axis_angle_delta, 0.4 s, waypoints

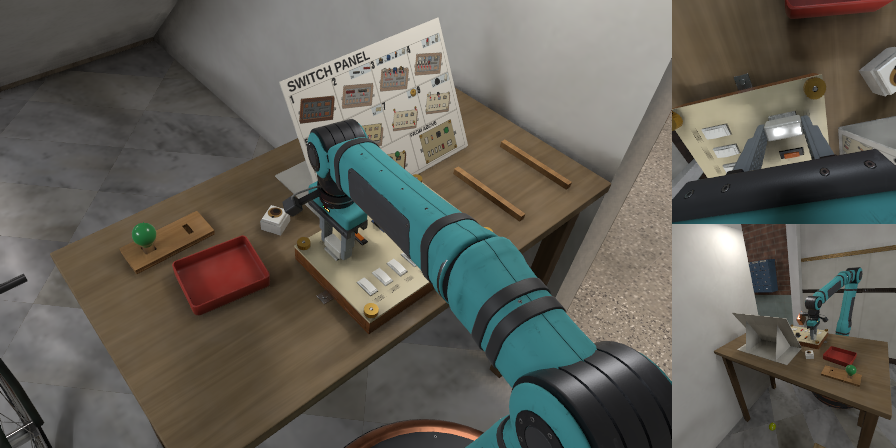R 424 -187 901, 0 0 -100, 97 -22 0, 47. Base. Camera -13 387 1710, 42 -55 -72, -78 -62 2

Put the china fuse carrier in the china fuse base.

position: 0.0 0.0 -0.1; rotation: -0.88 -0.37 0.31 0.1; gripper: 6.1
base: 0.0 0.0 0.0
